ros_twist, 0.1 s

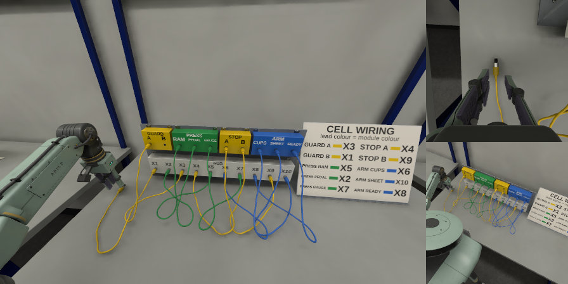R 636 463 61, 20 0 -98, 6 -100 1, 30. Base. Camera 247 11 481, 88 11 -46, 12 -99 0

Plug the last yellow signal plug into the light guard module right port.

twist: {linear: {x: 0.002, y: 0.004, z: -0.002}, angular: {x: 0.04, y: 0.01, z: 0.03}}
gripper: {position: 0.030}
cmd_vel: {linear: {x: 0.000, y: 0.000}, angular: {z: 0.00}}
